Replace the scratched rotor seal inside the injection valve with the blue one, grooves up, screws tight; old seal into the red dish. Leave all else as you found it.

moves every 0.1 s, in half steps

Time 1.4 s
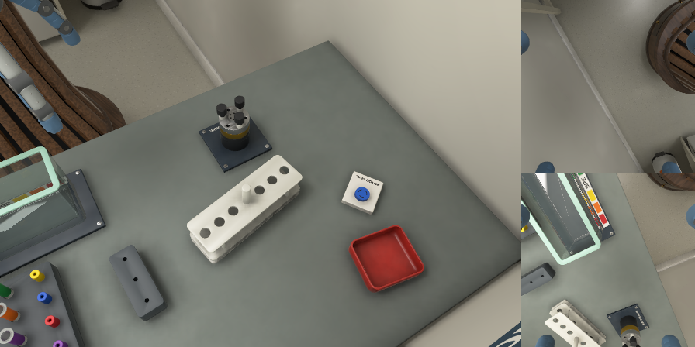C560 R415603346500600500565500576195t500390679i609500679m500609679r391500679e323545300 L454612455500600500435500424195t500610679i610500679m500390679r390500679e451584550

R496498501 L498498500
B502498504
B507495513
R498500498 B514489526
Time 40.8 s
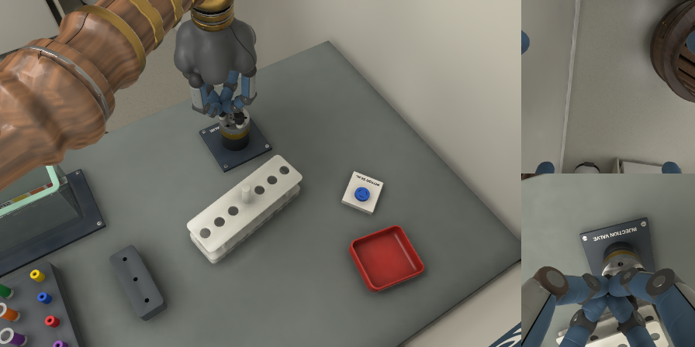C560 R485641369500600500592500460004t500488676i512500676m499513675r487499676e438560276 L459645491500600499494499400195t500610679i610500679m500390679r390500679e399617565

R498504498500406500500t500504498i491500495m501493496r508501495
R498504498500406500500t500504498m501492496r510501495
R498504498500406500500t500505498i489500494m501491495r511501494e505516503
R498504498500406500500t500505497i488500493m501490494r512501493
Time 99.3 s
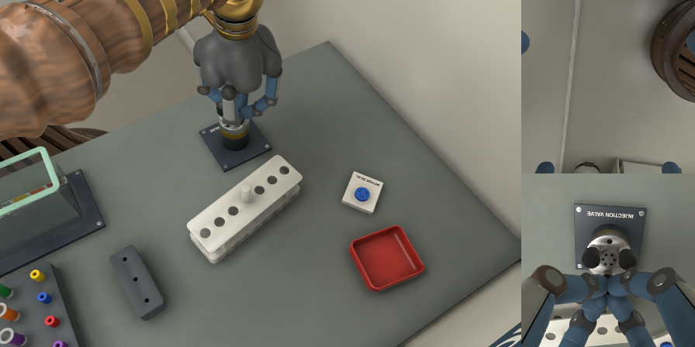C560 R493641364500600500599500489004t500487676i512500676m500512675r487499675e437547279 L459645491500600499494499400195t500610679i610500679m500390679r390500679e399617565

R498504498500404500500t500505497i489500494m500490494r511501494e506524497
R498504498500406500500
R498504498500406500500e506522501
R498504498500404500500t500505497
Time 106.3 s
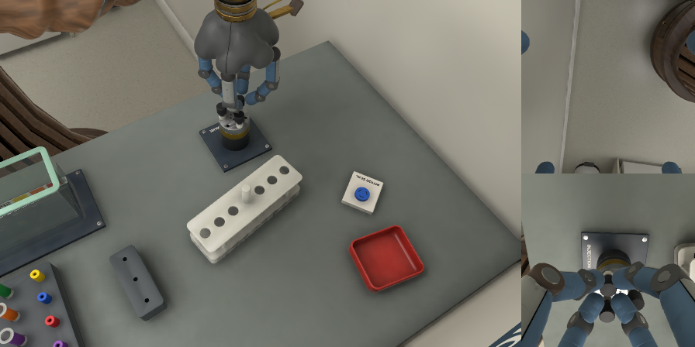C560 R493642374500600500478500402016t500482679i519500679m500518679r482500679e440533292 L459645491500600500494500400195t500610679i610500679m500390679r390500679e399617565

Rt500502499i496500498m500496498r505500498
Rt500505497i492500495m500492495r509500495
Rt500507495i489500493m500489493r512500493
R498498498500482500500
R498498498500442500500t500505497i494500497m500493496r508501495
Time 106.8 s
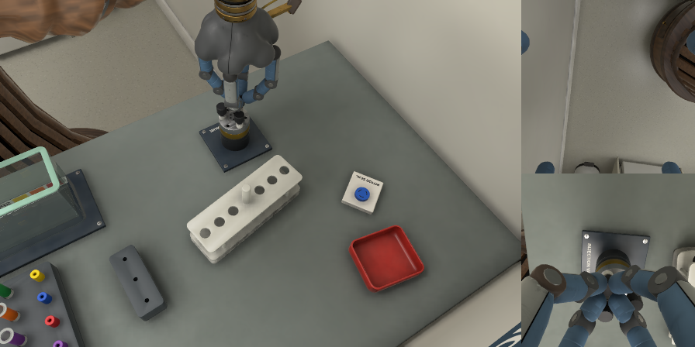C560 R493641374500600500489500401007t500487676i513500676m499513676r486499677e440533291 L459645491500600499494499400195t500610679i610500679m500390679r390500679e399617565

R498500498502414500500t500502499i498500499m501497498r505501497e506532489
R500504498500404500500i498500500m501498500
R500504498500404500500i497500499m501497499r504501498e506532491
R500504498500404500500t500501499i496500498m501496498r505501497
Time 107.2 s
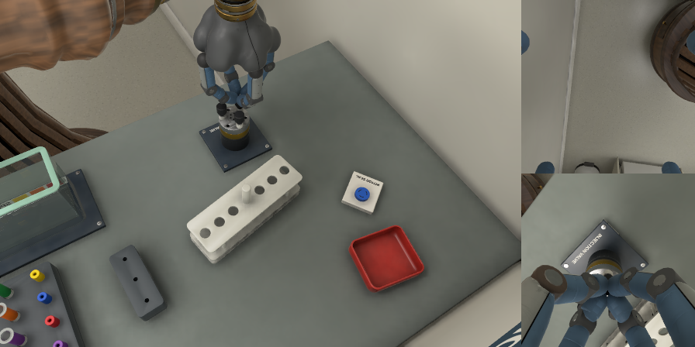C560 R493641374500600500557500418005t500487676i512500676m499512676r487499676e441539288 L459645491500600499494499400195t500610679i610500679m500390679r390500679e399617565

R498504498500406500500t500503499i495500497m501495497r506501497e507532493
R498504498500406500500i494500496m501494496r507501496
R498504498500404502500t500504498i493500496m501493496r508501496e508528497
R498504498500404502500i492500495m501492495r509501495
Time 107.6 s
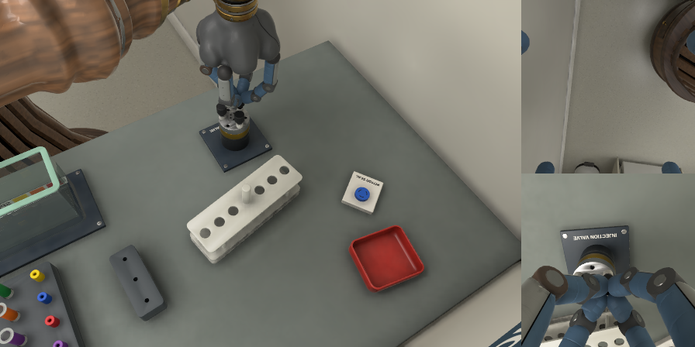C560 R493641374500600500597501476004t500488676i512500676m499512675r487499676e441544286 L459645491500600500494500400195t500610679i610500679m500390679r390500679e399617565

R498504498500406500500t500505497i491500494m501491494r510501494e506526497
R498504498500406500500t500505497i490500494m501490494r512501494
R498504498500406500500i489500494e506524497
R498504498500406500500t500505497r512501493
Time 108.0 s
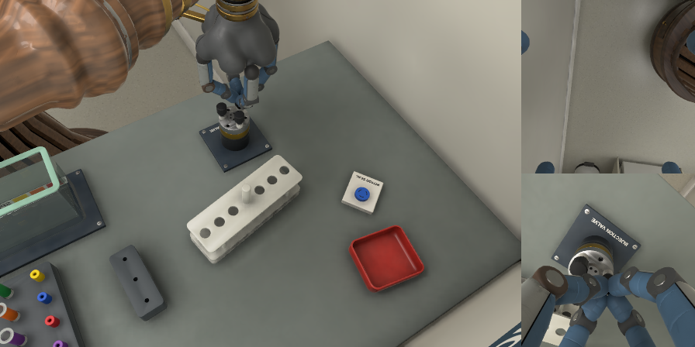C560 R493641374500600500589500545003t500488675i512500676m499512675r488499676e442549285 L459644491500600500494500400195t500610679i610500679m500390679r390500679e399617565

R498504498500404500500m501490494e503522495
R498504498500404500500
R498504498500406500500e504522497
R498504498500406500500
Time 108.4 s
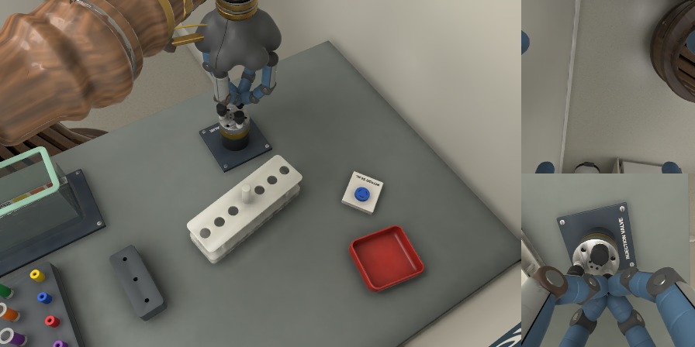C560 R493641374500600500537500593003t500488675i512500676m499512675r488499676e442553284 L459645491500600500494500400195t500610679i610500679m500390679r390500679e399617565

R498504498500404500500e504520499
R498504498500404500500
R498504498500406500500e504518501
R499504496500406500500
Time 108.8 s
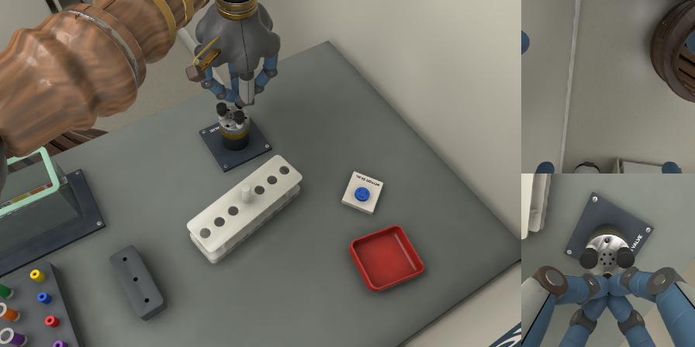C560 R493641374500600500467500594003t500488675i512500676m499511675r488499676e443556284 L459645491500600500494500400195t500610679i610500679m500390679r390500679e399617565

R499504496500406500500e502516498
R500504498500406500500
R500504498500404500500e502514498
R500504498500404500500
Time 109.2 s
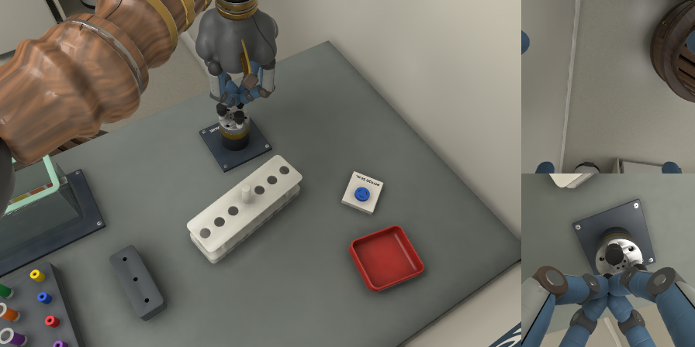C560 R493641374500600499413500549003t500489675i512500676m499512675r488499676e443559283 L459645491500600500494500400195t500610679i610500679m500390679r390500679e399617565

R500506498500406500500e502512500
R500506498502406500500
R500506498502406498500e499516496
R500506498500406498500
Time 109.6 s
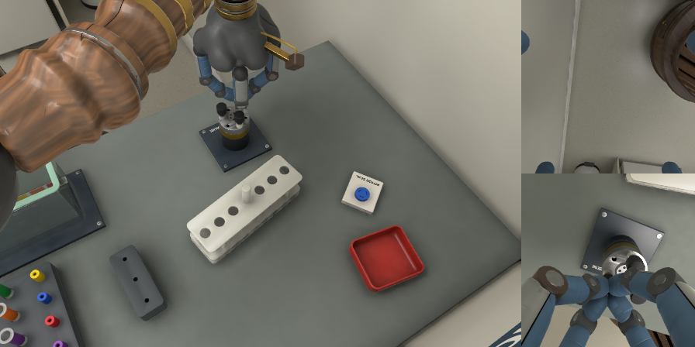C560 R493641374500600500402500480003t500489675i512500676m499512675r488499676e443561283 L459645491500600500494500400195t500610679i610500679m500390679r390500679e399617565

R500506498500404500500e502514500
R500506498500404500500
R500506498502412500500e502514502
R500506498502446500500
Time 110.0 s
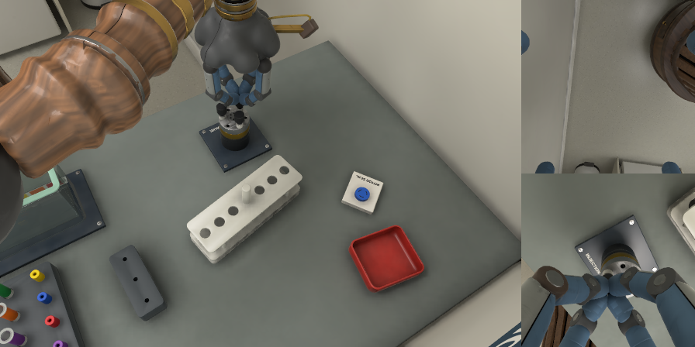C560 R493641374500600500435500424003t500489675i512500676m499512675r488499676e443563282 L459645491500600500494500400195t500610679i610500679m500390679r390500679e399617565

R500506500500480500500
hold
hold
R500496498
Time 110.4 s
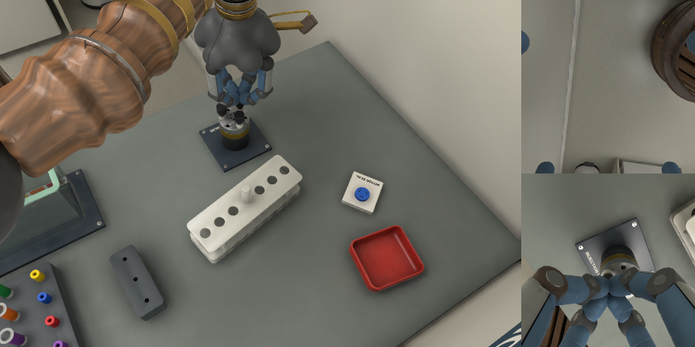C560 R493641374500600499438500422003t500489675i512500676m499512675r488499676e443563283 L459645491500600500494500400195t500610679i610500679m500390679r390500679e399617565

R500488498502506500500t500501499i494500496m501494496r507501496
R498486498502540498500t500495502i503500500m501503501r498501500
R498484500500576498500t500490504i509500503m501508503r492500503e501482504
R493490497500590500500i509500504m500510504r491500504e501484504
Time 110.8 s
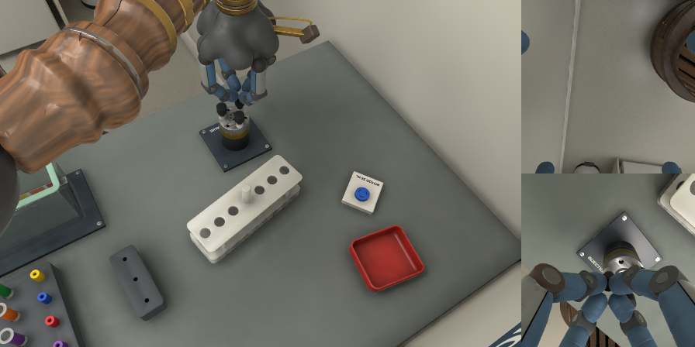C560 R493638374501600500413500451014t500482678i517500677m500516677r484500677e443561282 L459644491500600500494500400195t500610679i610500679m500390679r390500679e399617565

R487496494500592500500i507500503r493500503e498486500
R480500491500590500500e495488497
R476500490500590500500e493490493
R473498487500590500500e487492484
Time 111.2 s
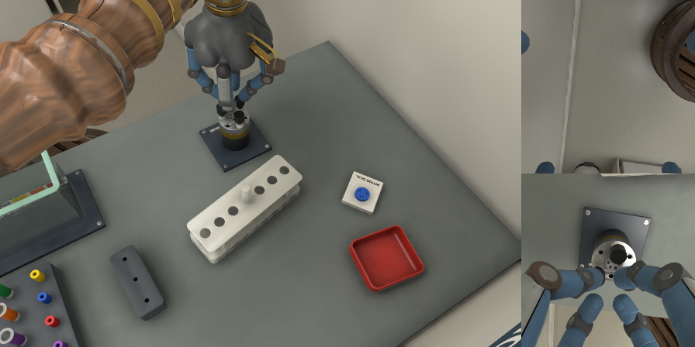C560 R489639372500600499402500518022t500479679i521500679m500521679r479500679e441558281 L459645491500600499494499400195t500610679i610500679m500390679r390500679e399617565

R471498485500590500500e487488486
R473498487500592500500e488484488
R477500488500592500500e488484488
R484500489500592500500e490486492
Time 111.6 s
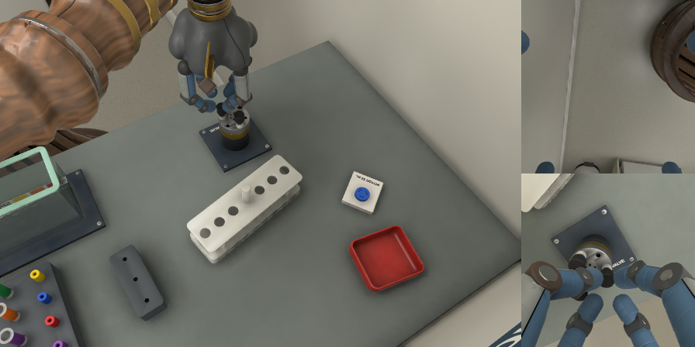C560 R484639369500600499436501577023t500479679i522500679m500521679r479500679e438554278 L459645491500600499494499400195t500610679i610500679m500390679r390500679e399617565

R486500490500594502500e496488499
R491498494500594502500e496486499
R495498497500592500500e498486502
R496498499500592500500
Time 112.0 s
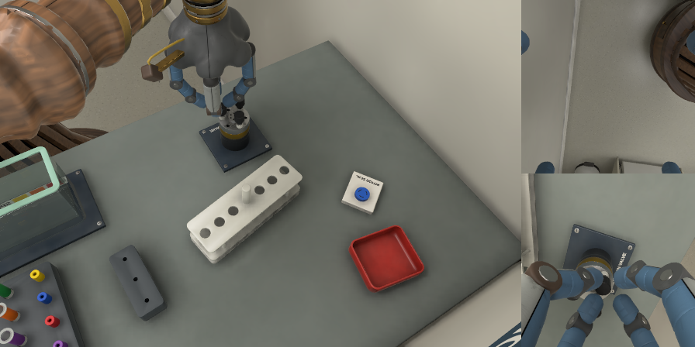C560 R482639369500600499502501600023t500479679i522500679m500521679r479500679e436550277 L459645491500600500494500400195t500610679i610500679m500390679r390500679e399617565

R498498498500594500500e501484506
R498500498500594500500
R498500498500594500500e499482504
R498500498502592500500
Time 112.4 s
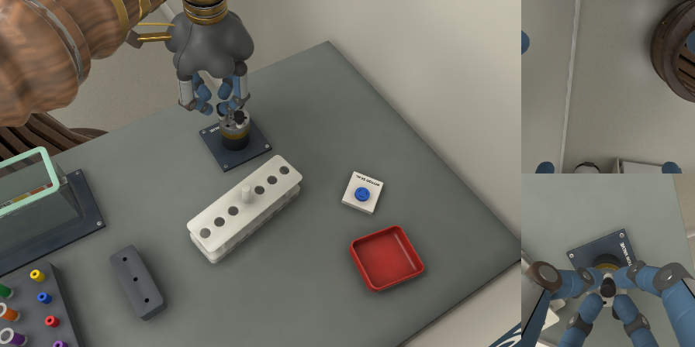C560 R482639369499600500568501574023t500479679i522500679m500521679r479500679e436546278 L459645491500600500494500400195t500610679i610500679m500390679r390500679e399617565

R498498498500592500500e499480506
R498498498500594500500
R498498498500596498500e497478507
R498498498500598500500e498474511
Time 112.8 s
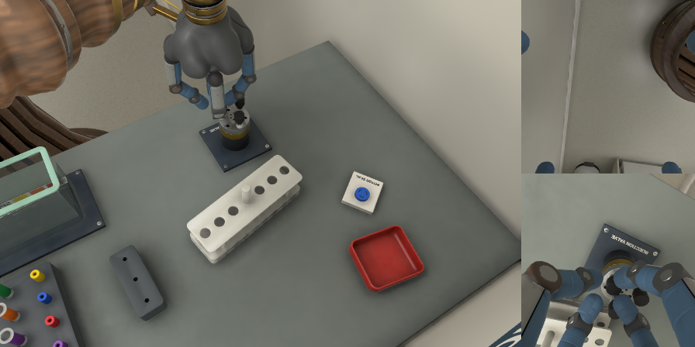C560 R482639369500600500599500510023t500479679i522500679m500521679r479500679e435541279 L459645491500600500494500400195t500610679i610500679m500390679r390500679e399617565

R498498498502598500500
R500498498502596500500e498476511
R502500498500596500500
R504498499500598500500e503476518
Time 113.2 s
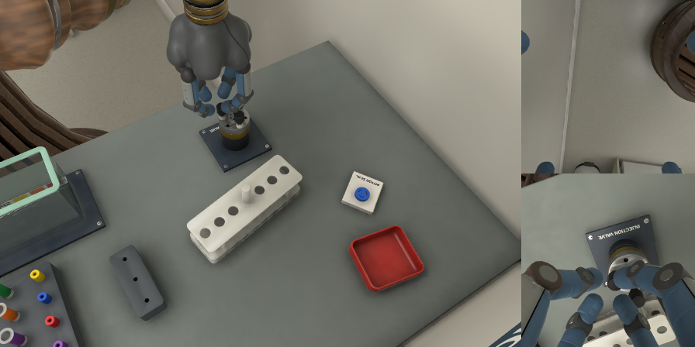C560 R483639369500600500580500440023t500479679i522500679m500521679r479500679e434535282 L459645491500600500494500400195t500610679i610500679m500390679r390500679e399617565

R506498501500598500500
R508498499500596500500e502474520
R506500499502596498500e499474518
R502500500500598498500
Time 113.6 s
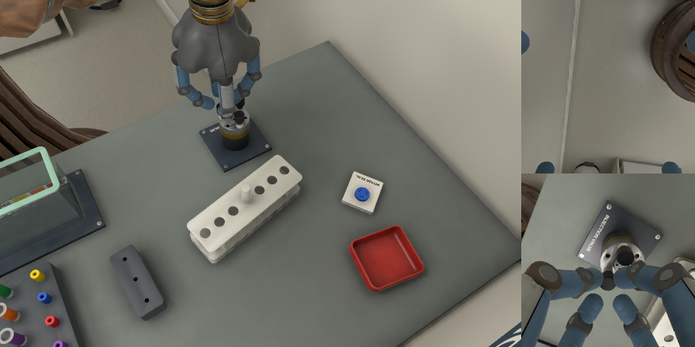C560 R485639369500600500518500402023t500479679i522500679m500521679r479500679e434529286 L459645491500600500494500400195t500610679i610500679m500390679r390500679e399617565

R498502498500594500500e502476520
R498508498500564500500
R498516498e510520498
R498514498e510530490
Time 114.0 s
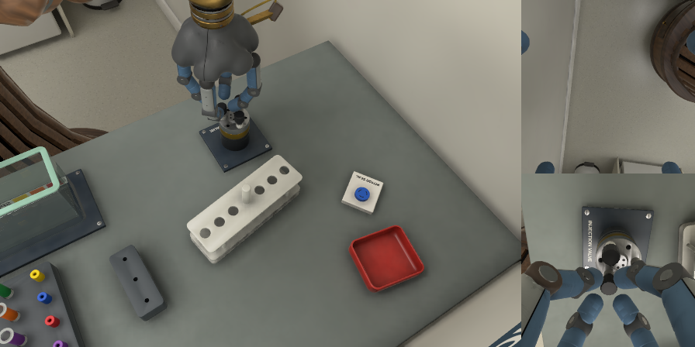C560 R485641369500600500480500402023t500479679i521500679m500521679r479500679e435527288 L459645491500600499494499400195t500610679i610500679m500390679r390500679e399617565

Re505516495
hold
R498500498
R498500498
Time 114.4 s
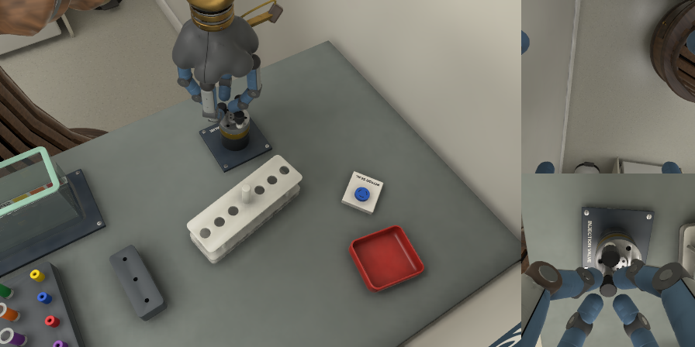C560 R485642369500600500481500402023t500479679i521500679m500521679r479500679e435528288 L459645491500600500494499400195t500610679i610500679m500390679r390500679e399617565

hold
Rt500505500i496500500m500496500r505500500
Rm500495500e505516493
Ri495500500m500495500
Rt500503498i496500498m500495498r506500497
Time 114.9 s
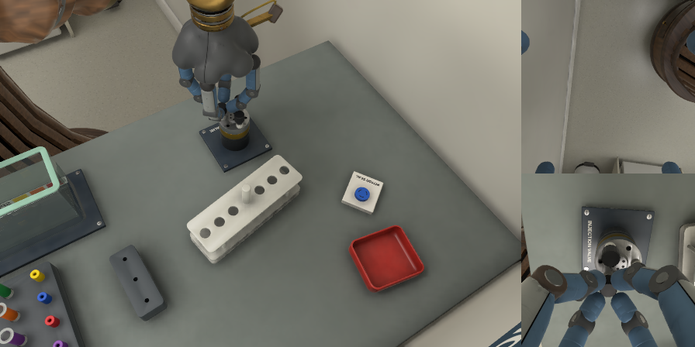C560 R485642369500600500481500402016t500483679i518500679m500518679r482500680e435530287 L459645491500600500494500400195t500610679i610500679m500390679r390500679e399617565

Rt500507496i491500495m500491495r511500494
Rt500508495i489500493m500489493r513500492
R498498498500488500500e504524489
R498498498500458500500t500509495i488500493m500487493r514500492
R498498498502432500500t500509495i487500492m500486492r515500491
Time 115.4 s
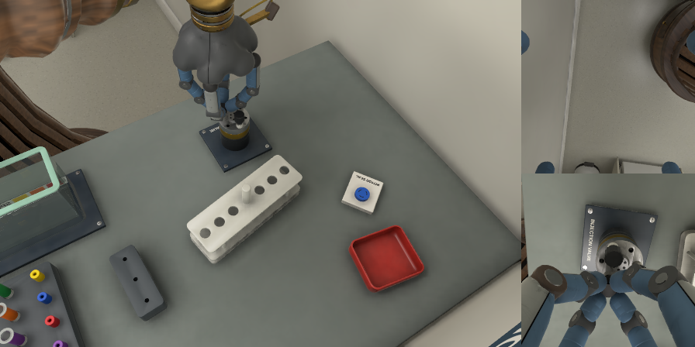C560 R485642369500600500495500400013t500484678i516500678m500517678r484500679e436534285 L459645491500600499494499400195t500610679i610500679m500390679r390500679e399617565

R498498498502420500500t500511494i485500491m500484491r517500490
R498498498500414500500e506530491
R500498498500410500500
R500498498500406500500e505526493
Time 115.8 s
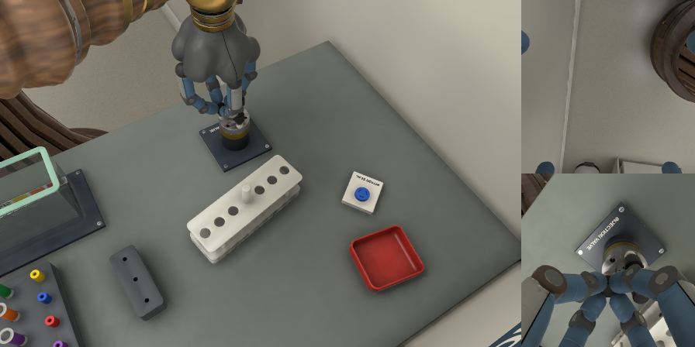C560 R485642369500600500556501417012t500484678i516500677m499516678r484499678e436540281 L459645491500600500494500400195t500610679i610500679m500390679r390500679e399617565

R498498498500406500500
R498498498500406498500e505524495
R500498498500406500500
R500498498500406500500i487499493r517501490e506522497
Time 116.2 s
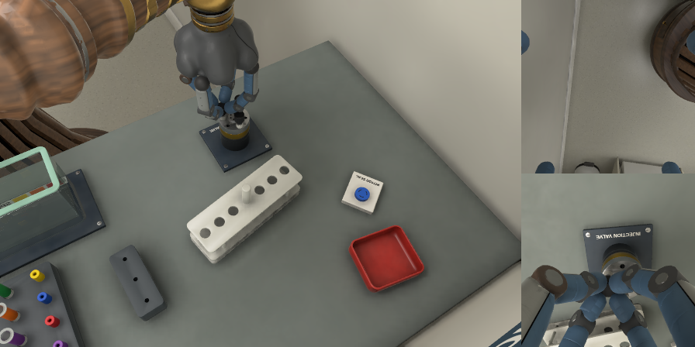C560 R485642369500600500597500475012t500484678i515500677m500516678r484499678e437545280 L459645491500600500494500400195t500610679i610500679m500390679r390500679e399617565

R498498498500408500500t500508495i490500495m500489494r513501493
R498498498500408500500t500504497i497500498m501495497r507501496e506520501
R498500500500406500500t500504498i497499499m500496498r506501497
R498500500500406500500e506522499
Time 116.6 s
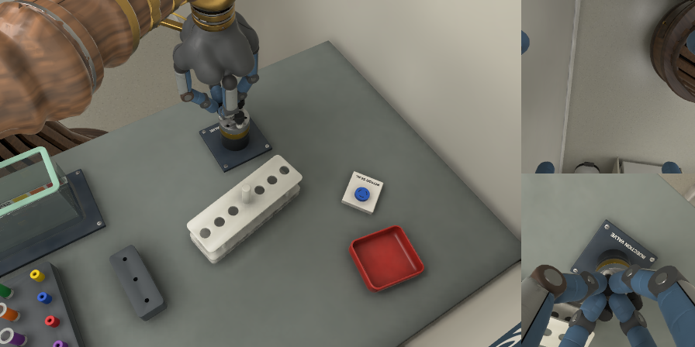C560 R485641369499600500589500545011t500485677i515499677m500515677r484499678e437550278 L459645491500600500494500400195t500610679i610500679m500390679r390500679e399617565

R498502498500406500500t500503499
R498502498500406500500e504518499
R498502498500406500500
R498502500500406500500e504516499
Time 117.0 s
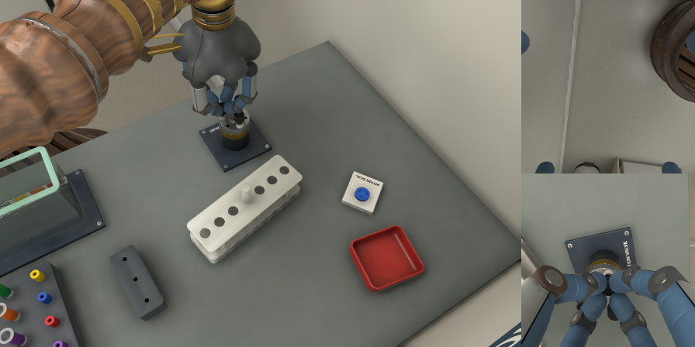C560 R485641369499600500538500593011t500485678i516499678m500515677r485500678e437553278 L459645491500600499494499400195t500610679i610500679m500390679r390500679e399617565

R498502498500406500500
R498504498500406500500e504518499
R498504498500406500500
R498502498500406498500e505514503
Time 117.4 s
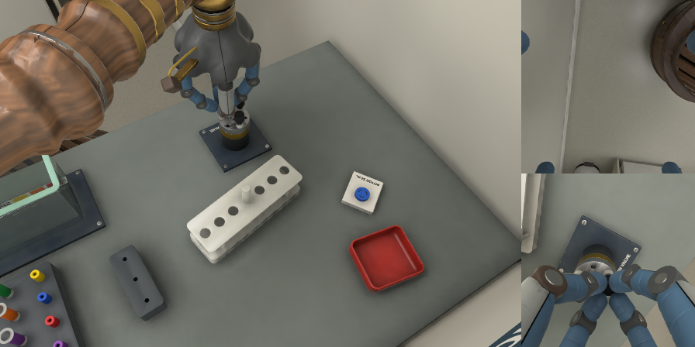C560 R485641369499600500467500595010t500485678i516499678m500515677r485500678e438557277 L459645491500600500494500400195t500610679i610500679m500390679r390500679e399617565

R498502498500406500500
R496504499500408500500e505514503
R498504498500408500500
R498502498500406500500i496500498m500497498r505499498e502510500
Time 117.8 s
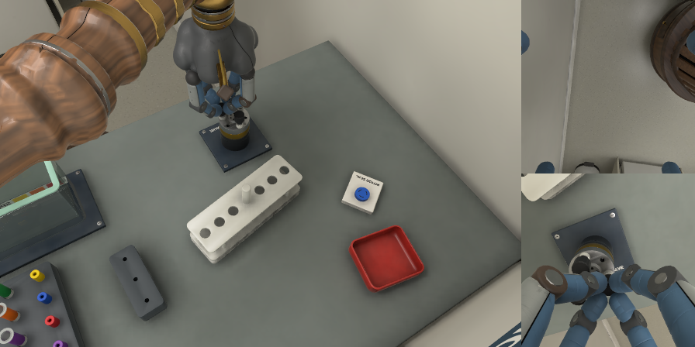C560 R485641369500600499414500550010t500485678i516499678m500515677r485500678e438559277 L459645491500600500494500400195t500610679i610500679m500390679r390500679e399617565

R498502498500406500500
R498504498500406500500e502512500
R498504498500406500500t500503498
R498502498500406500500i496499498e502514500
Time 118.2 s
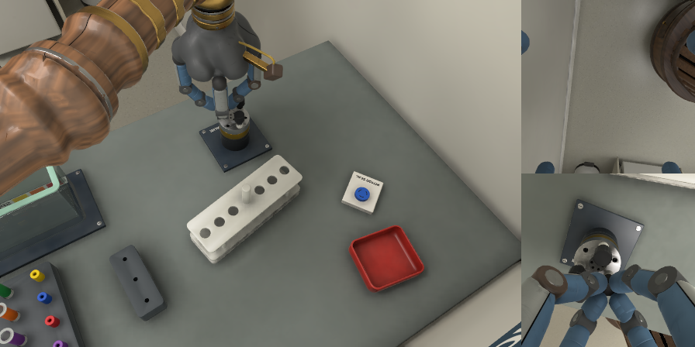C560 R485641369500600499402500481010t500485678i515500677m500516677r485500678e438561277 L459645491500600499494499400195t500610679i610500679m500390679r390500679e399617565

R498502498502406500500r505499497
R498504498502406500500e499514496
R498504498500422498500
R498504498500458498500
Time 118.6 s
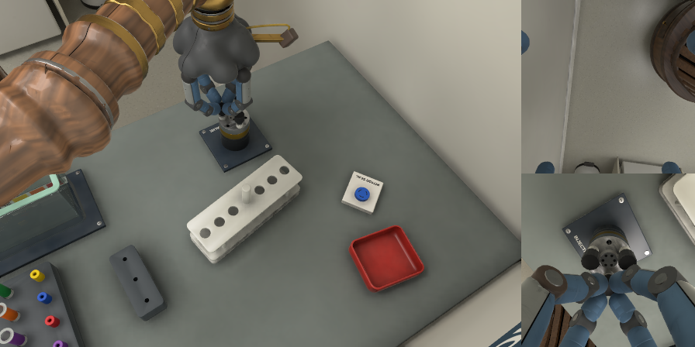C560 R485641369501600500435500424009t500486677i515500677m500515677r485500678e438563276 L459644491500600500494500400195t500610679i610500679m500390679r390500679e399617565

R498502498500488500500i496499498
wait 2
Rt500501500i497499499m500498500r503500499
Rt500501500i499500500m500499500r501500500
Rt500499500i501500500m500501500r499500500
R498504498t500498500i502500500m500502500r498500500
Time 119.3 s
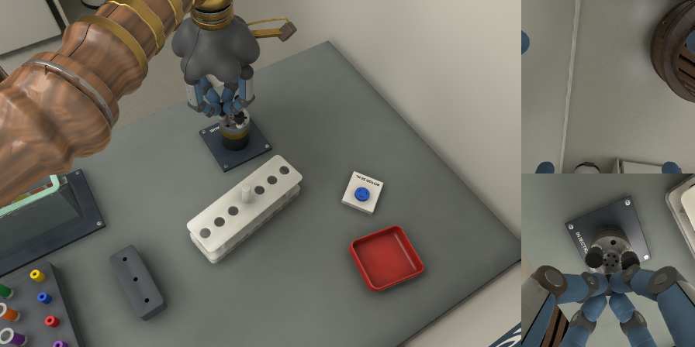C560 R485641369501600500440500420010t500485677i516500678m500516677r484500678e438564276 L459645491500600500494500400195t500610679i610500679m500390679r390500679e399617565

Rt500497500i503500500m500503500
Rr498500500
Rt500498500r498500500
Rm500502500
hold
